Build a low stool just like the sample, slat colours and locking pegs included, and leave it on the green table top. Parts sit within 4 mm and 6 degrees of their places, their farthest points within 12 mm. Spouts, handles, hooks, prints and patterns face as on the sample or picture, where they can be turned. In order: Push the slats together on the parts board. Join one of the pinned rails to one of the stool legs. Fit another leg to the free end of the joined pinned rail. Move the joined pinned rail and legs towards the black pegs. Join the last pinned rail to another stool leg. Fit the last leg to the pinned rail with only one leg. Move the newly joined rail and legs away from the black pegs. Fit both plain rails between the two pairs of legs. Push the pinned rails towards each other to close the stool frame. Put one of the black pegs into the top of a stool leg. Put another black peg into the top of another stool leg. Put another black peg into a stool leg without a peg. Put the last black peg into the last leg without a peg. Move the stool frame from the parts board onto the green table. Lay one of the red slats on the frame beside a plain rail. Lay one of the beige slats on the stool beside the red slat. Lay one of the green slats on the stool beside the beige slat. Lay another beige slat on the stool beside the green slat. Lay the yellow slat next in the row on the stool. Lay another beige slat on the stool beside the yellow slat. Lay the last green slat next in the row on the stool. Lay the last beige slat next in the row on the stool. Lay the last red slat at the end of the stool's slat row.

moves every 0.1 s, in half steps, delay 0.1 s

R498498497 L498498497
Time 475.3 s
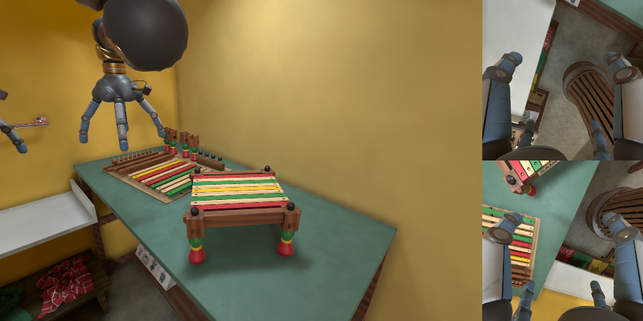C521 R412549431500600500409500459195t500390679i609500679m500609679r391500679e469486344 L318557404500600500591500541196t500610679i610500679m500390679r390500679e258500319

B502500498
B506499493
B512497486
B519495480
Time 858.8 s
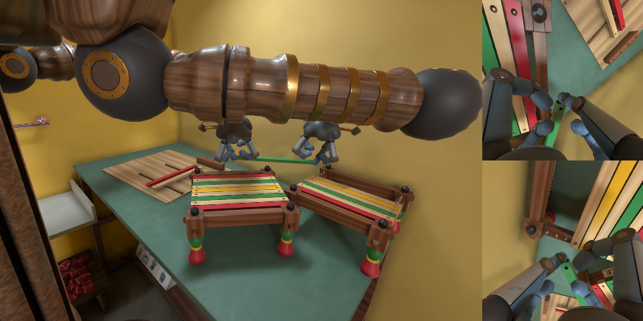C521 R579576454502599514404506473016t500499679i534500632m500534632r466500632e574507337 L503576463503593537421480557015t500500678i534500632m500466632r466500632e419489494

R585494418500530500500e498502439 L614494496501532497500
R585496418500532500500t500512493e497500445 L620494493501534497500t500490494
R585494418500532500500e495496446 L625492490500534496500
R582494418500532500500t500512492e494500453 L627492489499534494500
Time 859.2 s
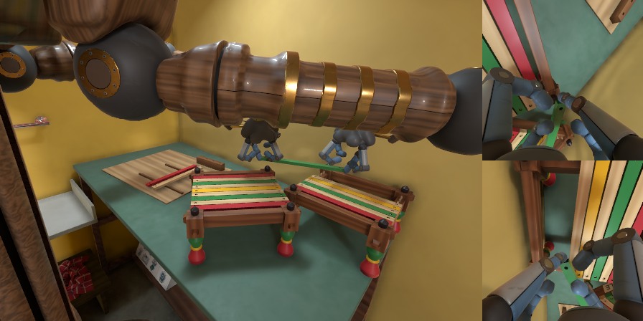C521 R601576435505599513400506497016t500499679i534500632m500534632r466500632e574507322 L529576462511593535437479575015t500500679i534500632m500466632r466500632e432491485

R579494419498532501500e493504458 L627492489500534496500t500490494
R576492423500532500500e494498464 L628492488502534495500
R574494427500530500500e495500475 L627494486502534495500
R566498433500528500500e496500480 L621498483499530494500t500489494
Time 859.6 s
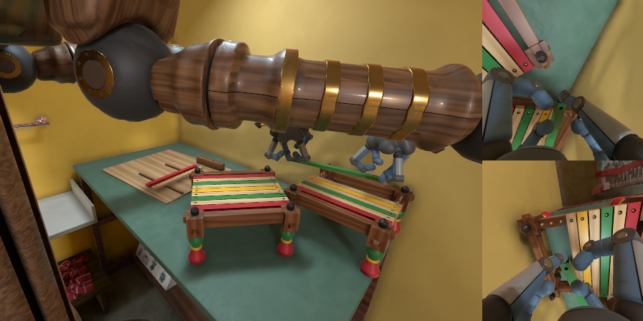C521 R620575417508599511402506521014t500500678i534500632m500534632r466500632e572506312 L557575461519593531457480588016t500501679i534500632m500466632r466500632e447495470

R546520451500522500500t500511493 L591518483499522494500
R524542473500512500500 L557544487502516495500
R507544492500506500500 L527542492t500489493
R497534502 L507534492500504496500
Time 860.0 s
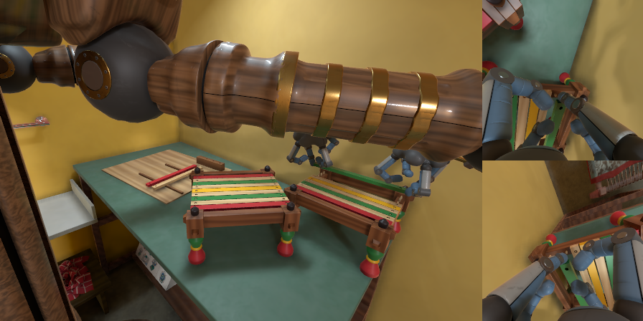C521 R630581407509599510406505535014t500501678i534500632m500534632r466500632e571510310 L574581459524593528470480593015t500500679i534500632m500466632r466500632e455502459

R491516505 L500516491
Rt500511494
L500496488
Rt500510494
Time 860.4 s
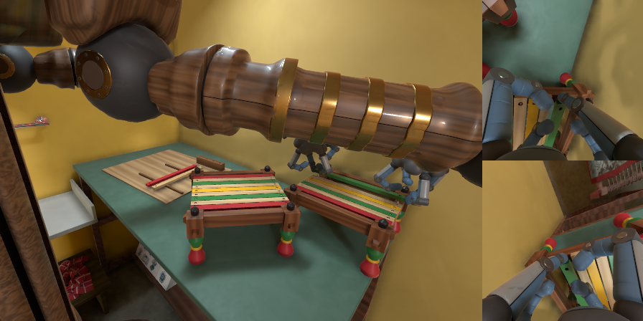C521 R630585407509599510407505535014t500501678i534500632m500534632r466500632e571512309 L574585460525593528470480593014t500499678i534500632m500466632r466500632e455504460

hold
R492498507 Lt500491494
R492500507 L500498488
R490508508t500510494 L498504488
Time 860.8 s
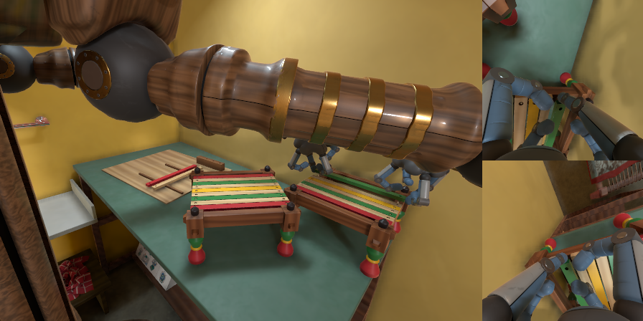C521 R631585407509599510407505535014t500501678i534500632m500534632r466500632e571512310 L575585460525593528470480593015t500500678i534500632m500466632r466500632e455504460

R491512509 L496508489
R493510508 L500508491
R493508508t500510494 L503508494t500491495
R492508507 L502508492
